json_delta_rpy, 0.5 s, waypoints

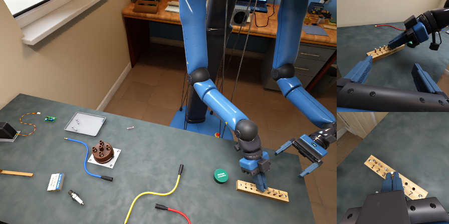R 671 -20 42, 64 26 -72, 38 -93 0, 6. L 612 110 75, 36 -87 -34, -92 -38 0, 94. Base. Camera 849 -411 708, -65 11 -75, 14 99 3

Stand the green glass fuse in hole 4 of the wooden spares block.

{"right": {"position": {"x": -0.1, "y": -0.3, "z": -0.9}, "grip": 0.22}, "left": {"position": {"x": -0.1, "y": -0.2, "z": 0.1}}, "base": {"forward": -0.1, "left": -0.1, "turn_left": 0.0}}
